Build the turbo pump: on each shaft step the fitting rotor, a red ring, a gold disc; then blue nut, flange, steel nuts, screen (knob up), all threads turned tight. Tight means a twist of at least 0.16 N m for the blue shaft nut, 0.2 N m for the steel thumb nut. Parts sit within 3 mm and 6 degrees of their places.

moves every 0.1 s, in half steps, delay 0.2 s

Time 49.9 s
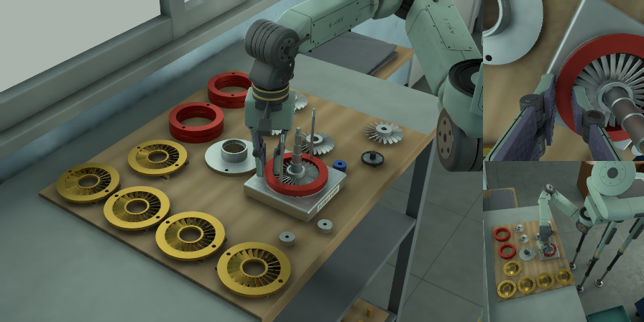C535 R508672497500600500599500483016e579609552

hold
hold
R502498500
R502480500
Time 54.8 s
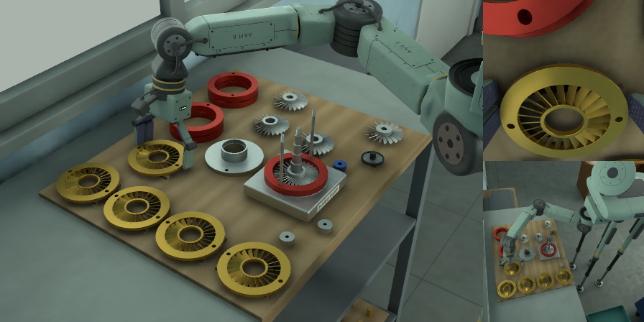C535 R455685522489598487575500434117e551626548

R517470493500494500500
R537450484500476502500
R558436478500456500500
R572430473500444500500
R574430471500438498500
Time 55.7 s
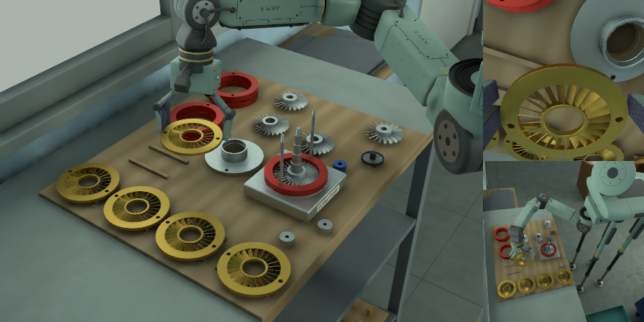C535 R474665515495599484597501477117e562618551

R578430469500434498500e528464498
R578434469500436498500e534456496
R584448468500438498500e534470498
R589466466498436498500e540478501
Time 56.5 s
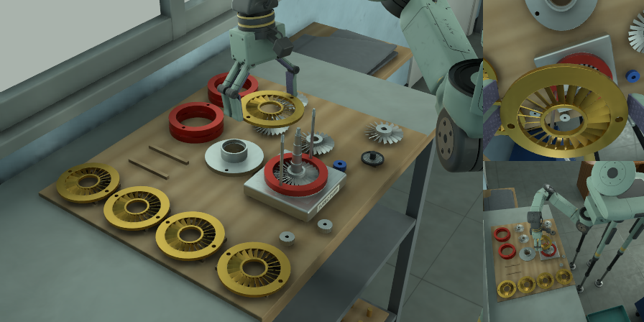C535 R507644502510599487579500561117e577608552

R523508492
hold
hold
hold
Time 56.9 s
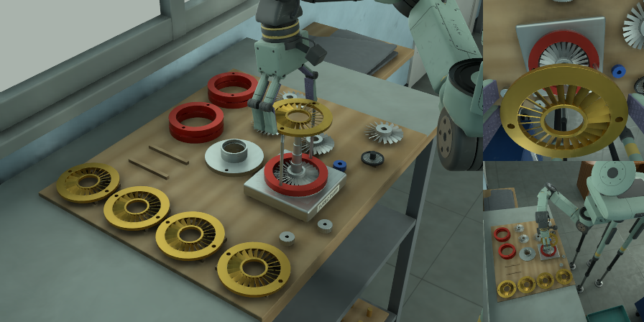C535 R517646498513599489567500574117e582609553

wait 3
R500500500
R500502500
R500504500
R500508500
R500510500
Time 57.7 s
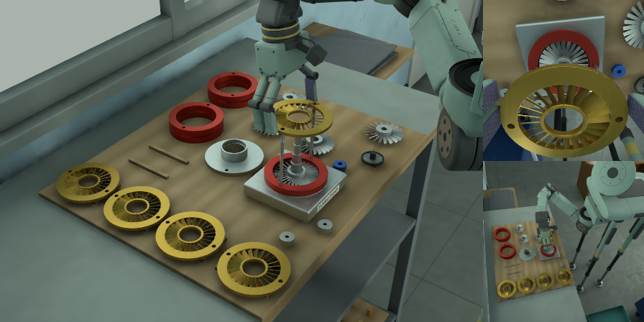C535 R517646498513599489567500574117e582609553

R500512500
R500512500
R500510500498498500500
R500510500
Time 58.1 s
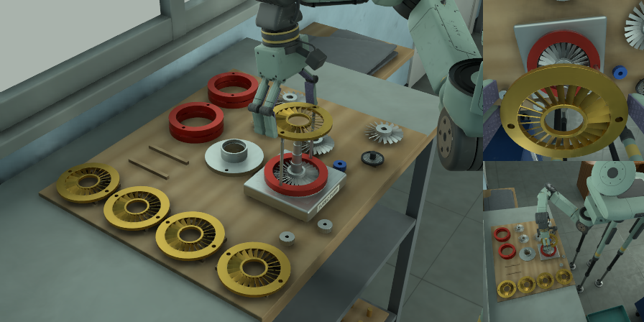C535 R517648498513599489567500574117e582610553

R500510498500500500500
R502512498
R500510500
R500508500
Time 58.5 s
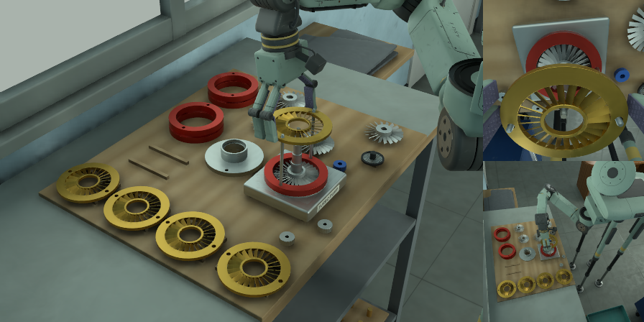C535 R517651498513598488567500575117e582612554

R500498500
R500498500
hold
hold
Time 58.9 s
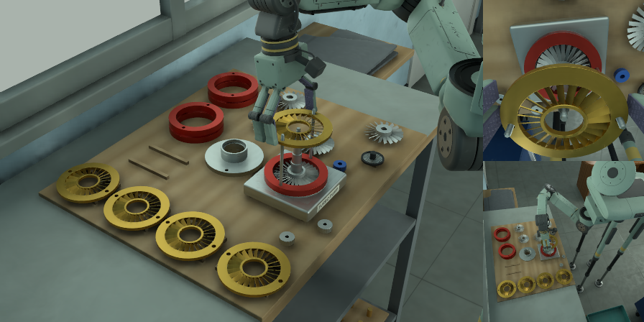C535 R517651498514598489567499575117e581612553

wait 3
R498500502e504488496
Re508480495
Re511474493
R500502500
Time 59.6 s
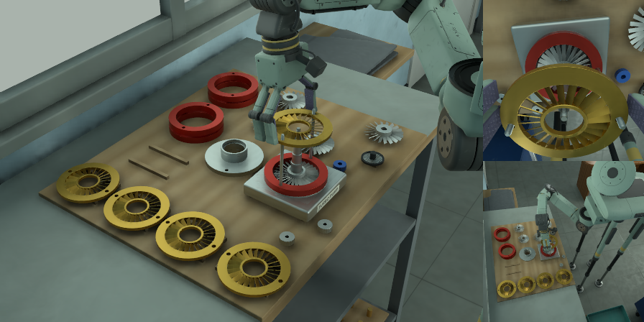C535 R517651498513598489567500575117e582611553

R500504500e508490499
R500506500
hold
hold
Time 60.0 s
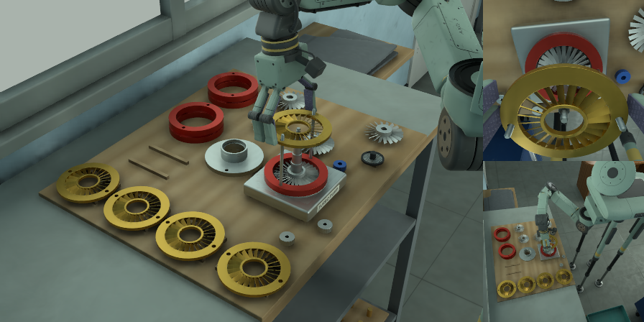C535 R516652498513598489567500575117e584608553

hold
R502510500
R502524498
R500544500
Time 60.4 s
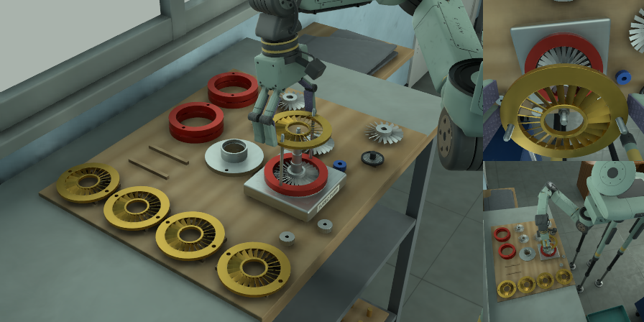C535 R516653498513599489567500575117e584608552

R500558500
R500564500
R500566500
R500556500
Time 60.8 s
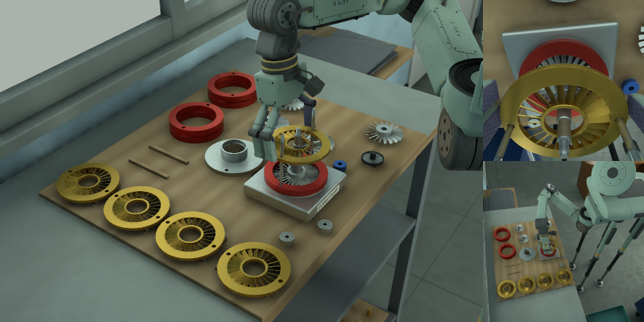C535 R517662498513598488567500574117e584612554

R500546500
R500530500e502508502
R500518500
R500508500
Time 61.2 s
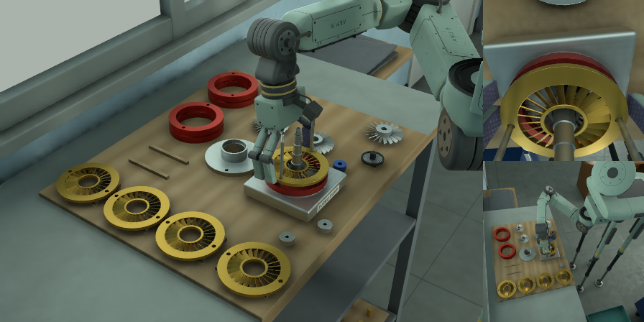C535 R517674498513598488567500575117e583618555

hold
hold
R500502500500500500510
hold
R498500502
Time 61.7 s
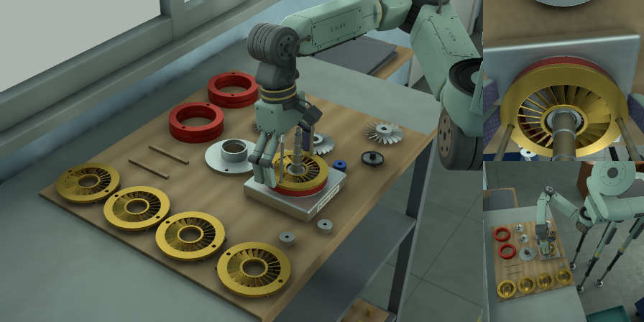C535 R517675498513598489567500575117e583618555

R494496506
R494484506
R496466504
R500440502
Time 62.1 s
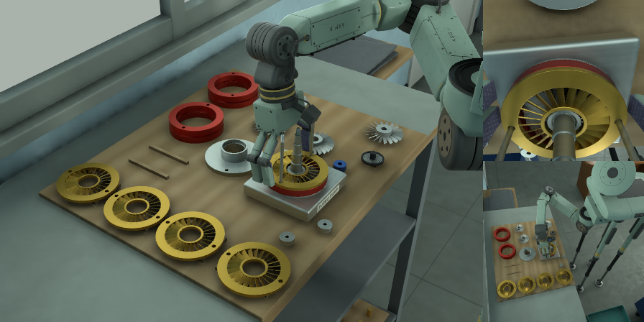C535 R516675499513598489567500575120e583618555

R500414500
R500394500
R498378500e499442482
R500382502500500500500e499442480
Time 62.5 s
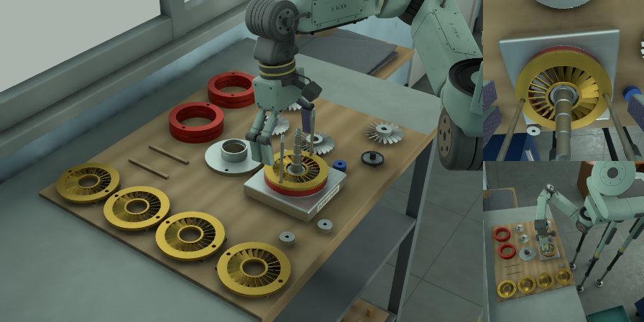C535 R516661499513599489567500575120e583613554

R500402506e501454482
R497434522502502502460
R495476542504504504460
R494518566506504504460
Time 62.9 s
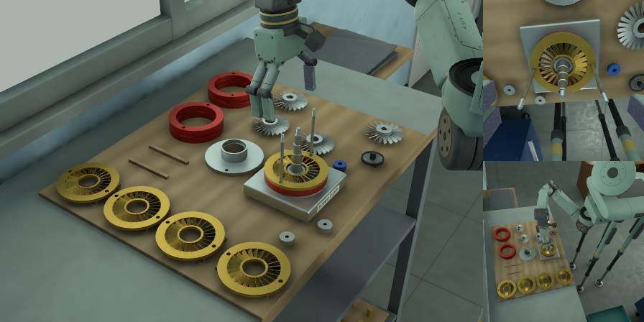C535 R515639500512599489567500575120e584602550

R490552584506504504460
R487572595506504506460e539542517
R489580601508504507460e550518507
R491582604508504507461e548518505
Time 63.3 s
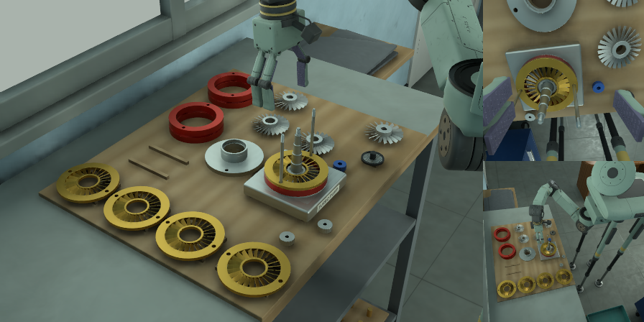C535 R514643514509599492569500572094e588606552

R489580601507504509500e536534508
R489580601507504509500
R490570592508504507500
R493558574508502505500
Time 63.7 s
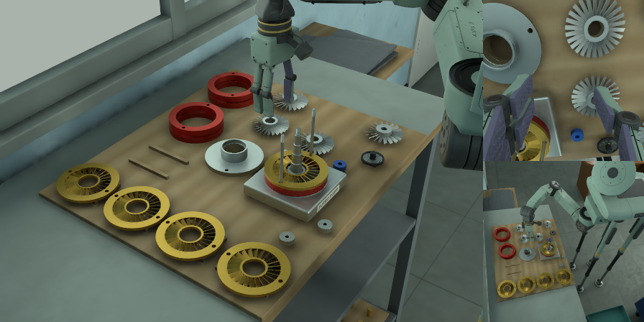C535 R512660535504600496571501570057e597612554

R492542552506502504500
R496526532
hold
R500502504
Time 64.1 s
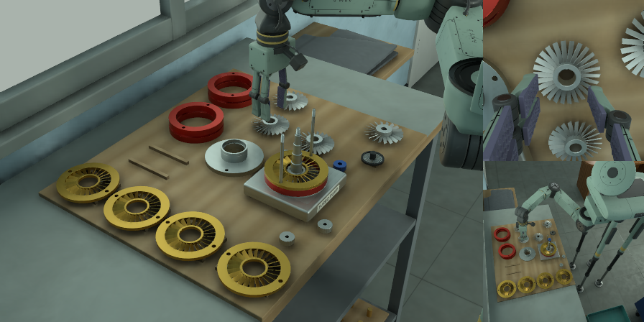C535 R511671549501600499572500569050e600619555

hold
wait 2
R500516500
R500532500
R500536500
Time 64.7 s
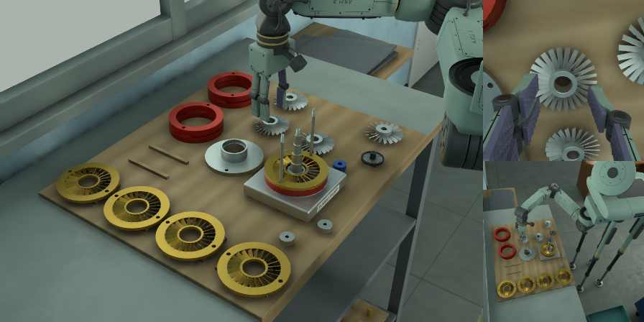C535 R510672550500600500572500569050e600620555

R500528500
R500516500
hold
hold
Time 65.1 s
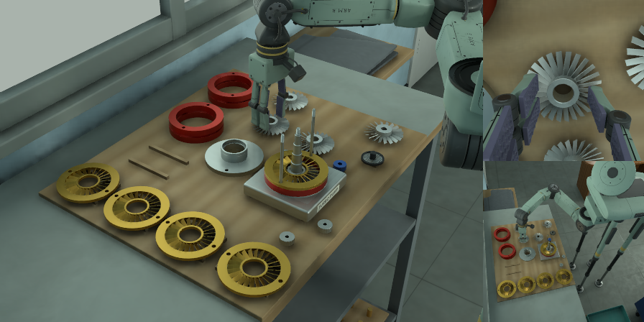C535 R510678550500600500572500569050e600623556

R500500500500500500472
hold
hold
hold
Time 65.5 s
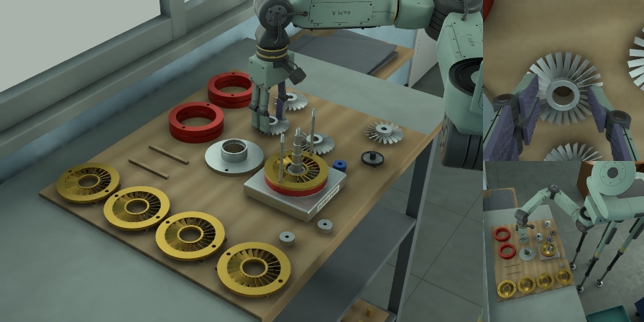C535 R510679550500600500572500569049e600623556

hold
hold
hold
hold
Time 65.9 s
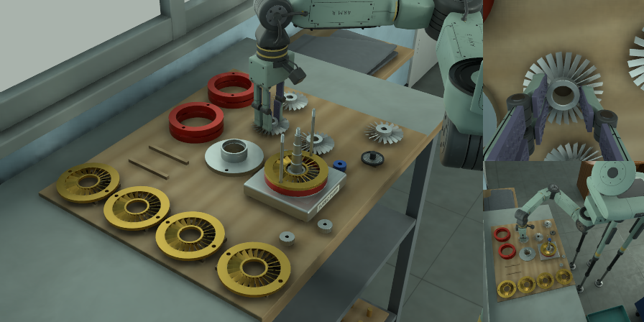C535 R510679550500600500572500569032e600623556

hold
hold
hold
hold
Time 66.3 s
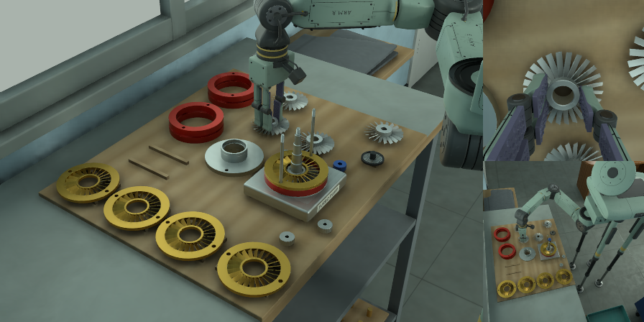C535 R510679550500600500572500569032e600623556

R500502502
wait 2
R500488496
R503470488
R506450468500502500500
R509438453
R510432443500504500500
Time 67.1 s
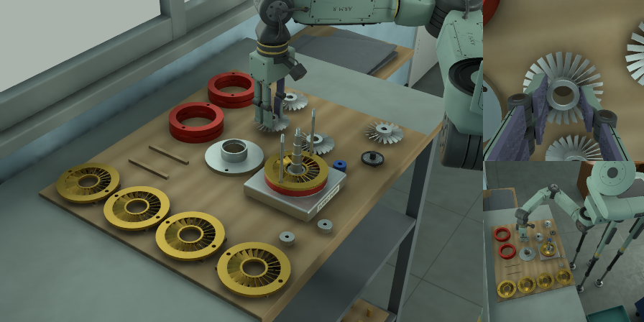C535 R511675548500600500573500569032e600622556

R512432443
R512432441500504500500
R512432439
R510432439498502500500
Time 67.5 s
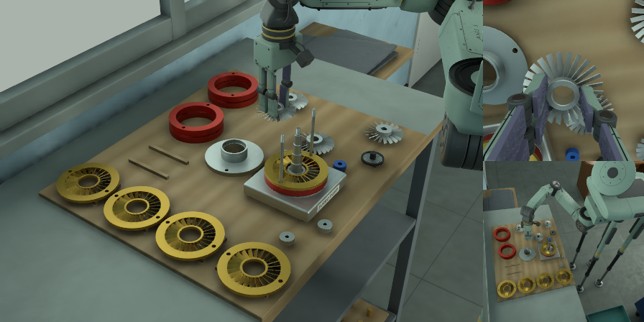C535 R513661537500600500574500567032e601614554

R510434439498502500500
R512434439498504500500
R512434437
R513444427500504498500e489450479
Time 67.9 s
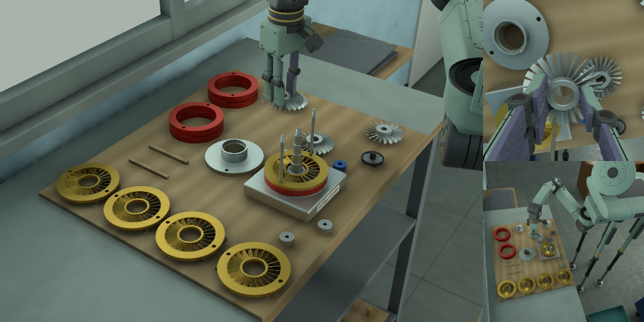C535 R515647524500600500575500566032e600606552

R516456417500504498500
R518478409
R518498411498502500500e466500502
R513512427e465514510
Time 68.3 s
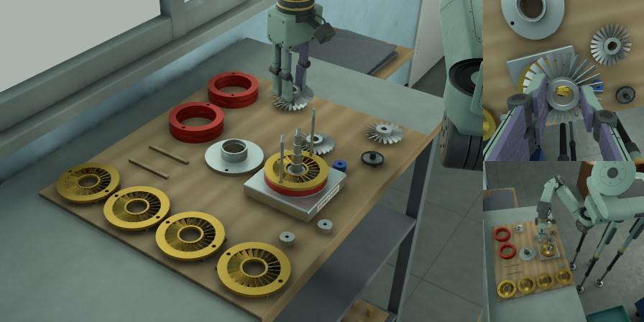C535 R518636508500600501577499564032e597596547

R507514450498502500500e476510506
R504508474
hold
hold
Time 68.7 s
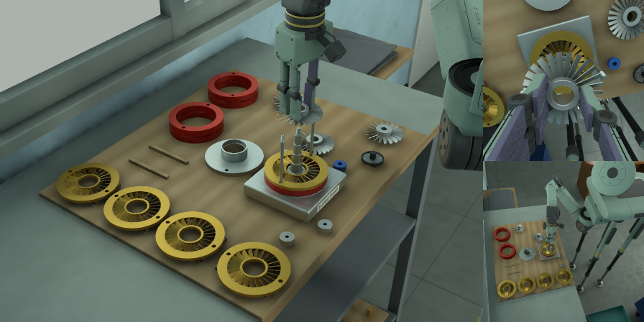C535 R521638495500600501578500563032e592596548

hold
hold
R500514500
R500532500
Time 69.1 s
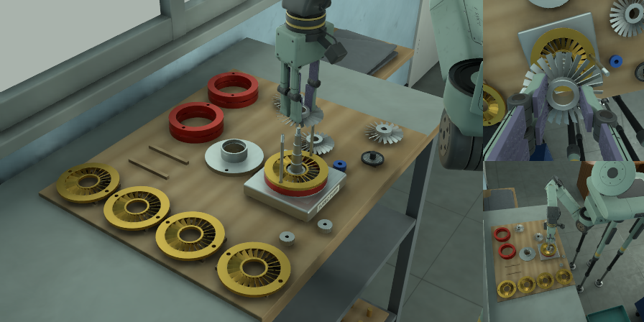C535 R521638494500600500578500563032e591596548

R500554500
R500568500
R500576500
R500578500e501526512
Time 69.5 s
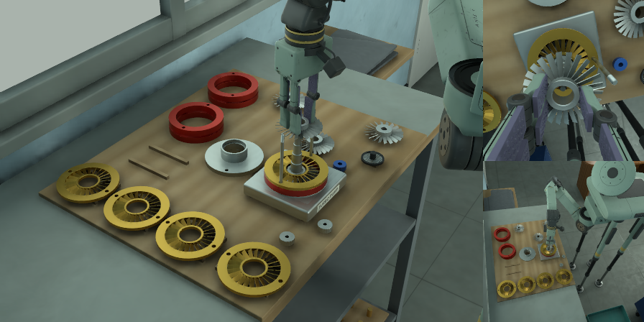C535 R521646494500600500578500562032e591598549

R500570500e501520508
R500560500
R500542500
R500526500
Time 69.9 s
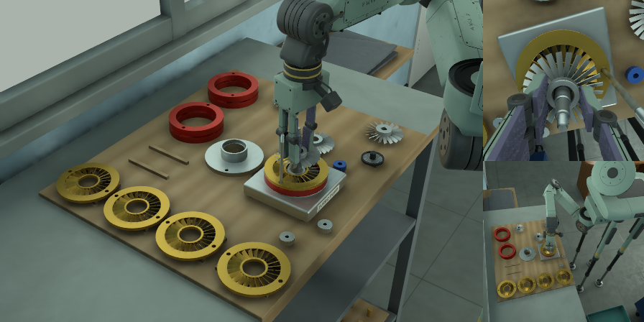C535 R521662494500600500578500563032e591604551

R500512500
hold
hold
R500500500
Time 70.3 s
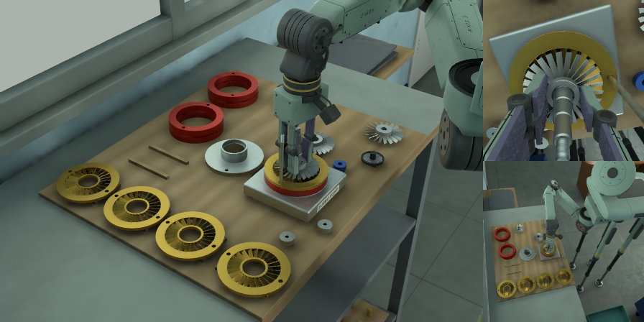C535 R521666495500600500578500563032e590606552

hold
hold
hold
R500500500500500500510
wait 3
R500492500
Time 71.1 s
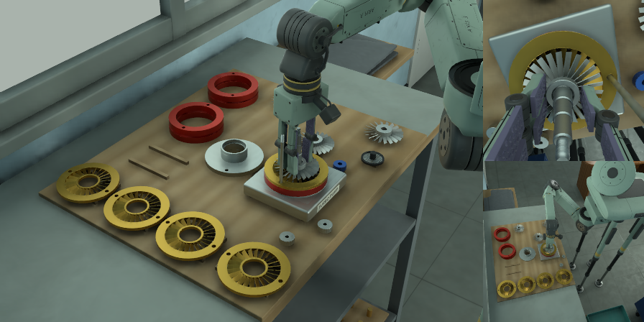C535 R521666494500600500578500563038e590606552

R500474500
R500450500
R500420500
R500398500
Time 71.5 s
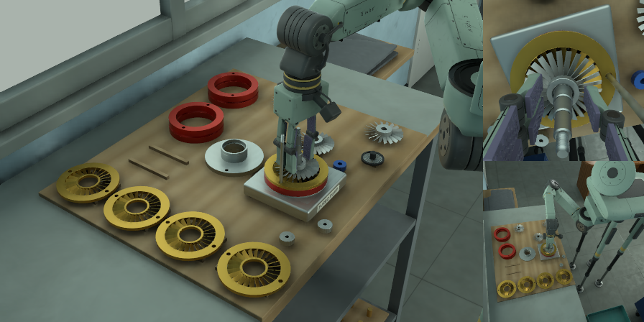C535 R521664495500600500578500563042e591605552

R500388500500502500500
R493404508500504500494e499460480
R477434518500506498500
R458474535500510498500
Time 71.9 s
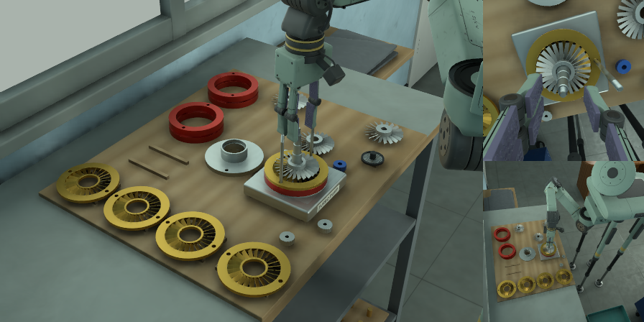C535 R521645495499600500578500562042e591599549

R434512554500512500500
R419540567500512500500
R411552572500512500500
R405556578500512500500e449522507
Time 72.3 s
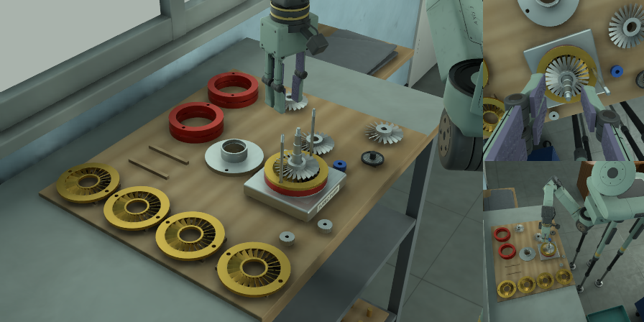C535 R513637501500600500582500557036e588596547

R404556580502514502500
R404558580502514502500
R404558580502514502500
R405556578502512502500
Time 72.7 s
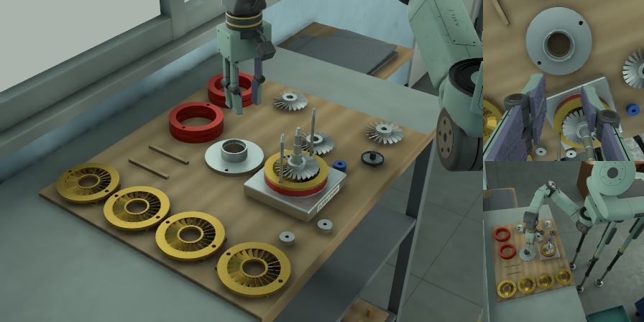C535 R494648517501600499587500550036e577601549

R405556578502514502500
R407556576502514502500
R413554572502512502500
R428544559502510502500
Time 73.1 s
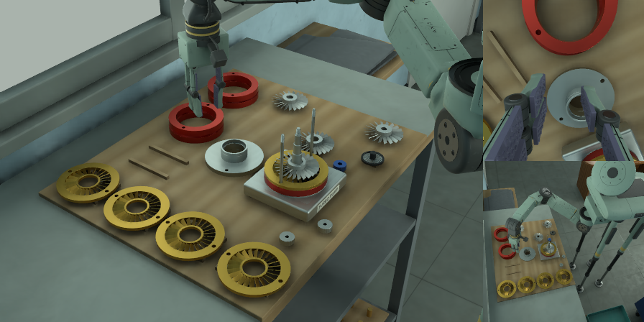C535 R475659533501600499591499541036e563608548

R447532542
R466520528502504502500
R483510513
hold
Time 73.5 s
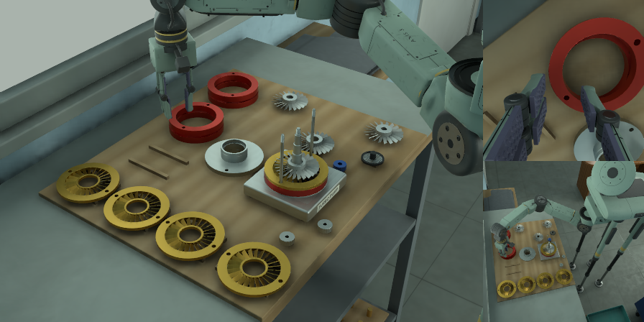C535 R460668545501600499594499535036e549615545

R500500500502500502500
R500500500
hold
hold
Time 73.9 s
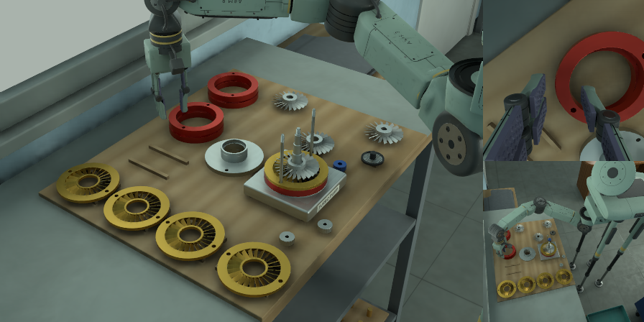C535 R458670547501600500594500534036e548616544

hold
hold
hold
R500498500
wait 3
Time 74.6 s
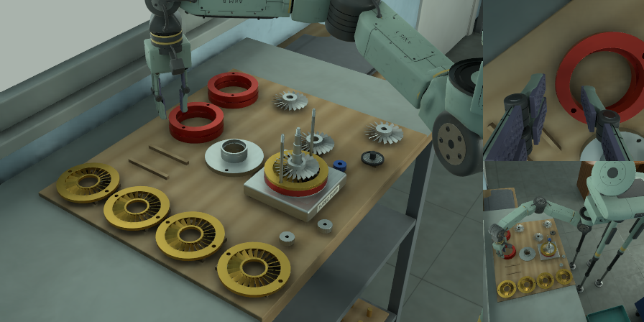C535 R458670547500600500594500534036e548616544

R500516498
R500530498
R500536500
R500528502
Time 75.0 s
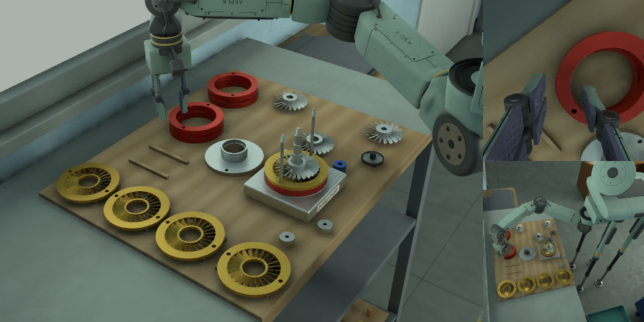C535 R458671547500600500594500534036e548616544

R500518500
hold
hold
R500498500500500500464
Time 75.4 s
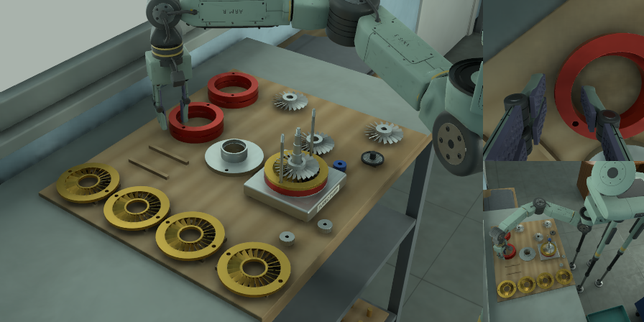C535 R458676547500600500594500534036e548619545

hold
hold
hold
hold
hold
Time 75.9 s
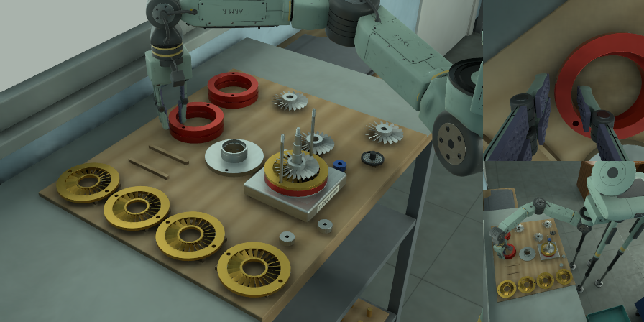C535 R458676547500600500594500534024e548619545

hold
hold
hold
hold
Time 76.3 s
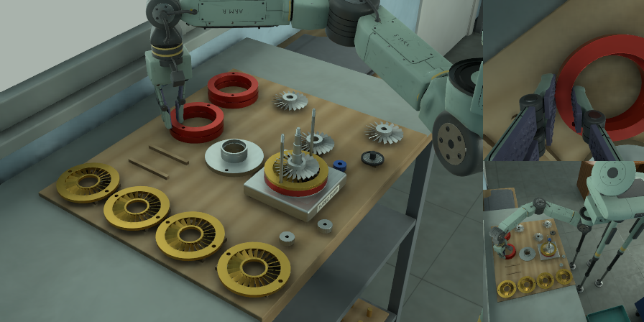C535 R458676547500600500594500534016e548619545

R507484492
R517466483500502500500
R537444460500504500500
R556430440500504500500
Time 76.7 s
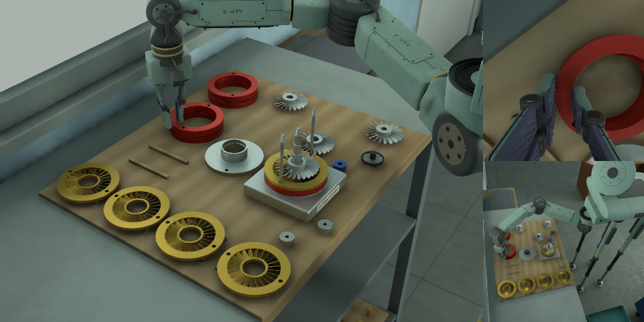C535 R458675546500600500594500534015e549618545

R569424425500504500500
R573424423498506498500
R576424419498506498500
R574426421498506498500
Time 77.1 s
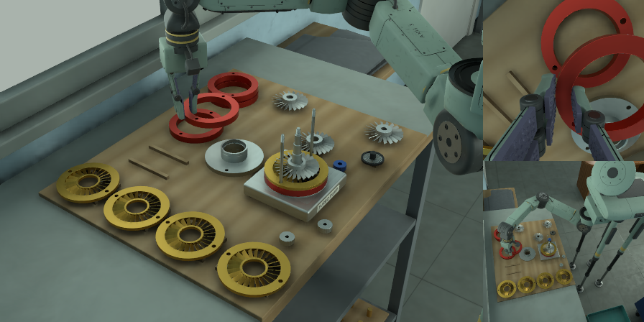C535 R468663536499600500595501531015e558610547

R574428421498506498500
R574426419498506498500e532478498
R576432417500506498500e528482498
R578444417498506496500e530474494
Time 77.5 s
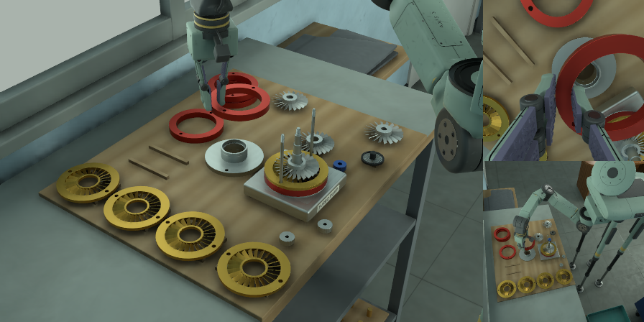C535 R483648519499600500596501527015e569600547

R578470417498506496500
R574496421498504498500e520496501
R558512438498504498500e503522512
R539512459e497522510
